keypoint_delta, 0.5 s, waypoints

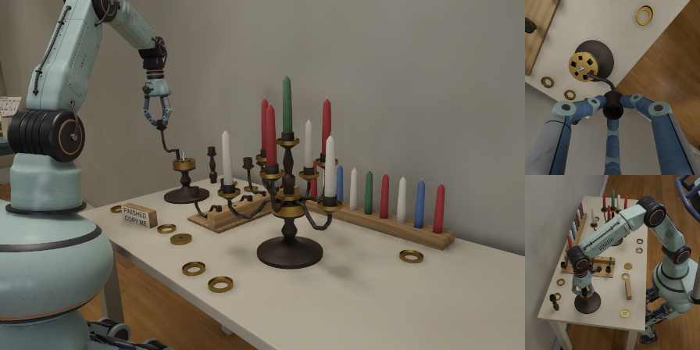R -367 184 1433, 3 100 -2, -78 4 62, 23, tips 0 -19 146, 17 11 146, -16 10 146. Base. Camera 1172, -1 26 96, 100 3 0

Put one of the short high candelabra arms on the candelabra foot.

R501507500488501508512500490t500514493i483489491m516491491 B500500500
